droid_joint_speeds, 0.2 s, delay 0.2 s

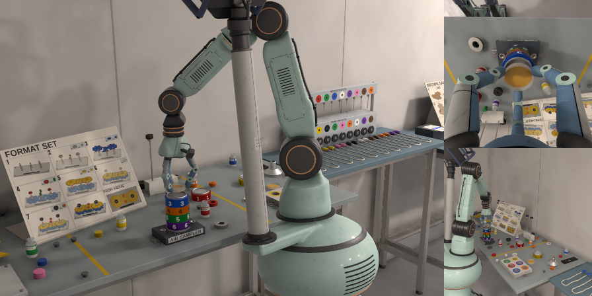R joints -47 2 126 -8 46 -8, 233 254 1013, 0 0 -100, 50 86 0, 48, tips 0 -32 146, 29 17 146, -27 16 146. Torso joints 269. Base. Camera -1051 988 1539, 79 -55 -27, -58 -81 -2

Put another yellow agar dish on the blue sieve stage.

[0.01, 0.06, 0.03, -0.01, -0.09, 0.01, 0.77, 0.000, 0.000, 0.000, 0.000, 0.000, 0.000, 0.000, 0.000, 0.000, 0.000, 0.000, 0.000, 0.00]
